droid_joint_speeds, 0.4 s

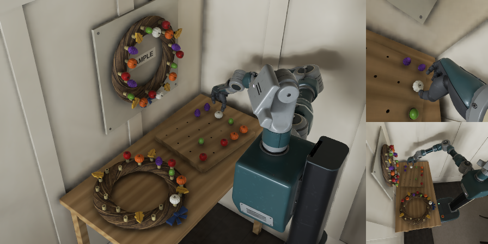R joints 85 81 -108 80 68 -33 41, 532 -564 95, 3 0 -100, 91 -42 3, 33, tips 15 14 124, 15 80 126, 7 44 74, -10 41 66, -21 39 59. Torso joints 661. Base. Camera -247 903 1317, 43 -65 -62, -83 -56 0

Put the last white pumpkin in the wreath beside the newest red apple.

[-0.01, 0.00, 0.00, 0.00, -0.02, 0.00, 0.03, 0.65, 0.000, 0.000, 0.000, 0.000, 0.000, 0.000, 0.000, 0.000, 0.000, 0.000, 0.000, 0.000, 0.000, 0.000, 0.000, -0.011, 0.000, 0.000, 0.000]
